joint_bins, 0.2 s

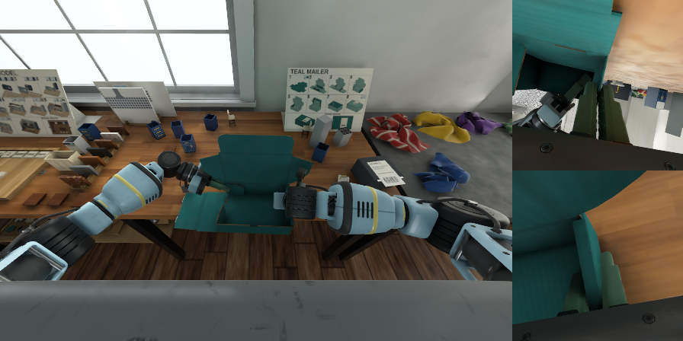R joints 78 33 -86 115 27 -86 86, 474 -110 826, 52 -2 -85, -4 -100 0, 9. L joints 67 33 -57 70 120 -69 92, 518 106 844, -14 -89 -44, 99 -15 0, 5. Torso joints 450. Base. Head 0 50. Camera 165 0 1360, 64 0 -77, 0 -100 0

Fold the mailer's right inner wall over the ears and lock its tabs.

130 127 128 124 131 131 121 1 126 131 129 132 128 132 131 0 128 128 128 128 128 128
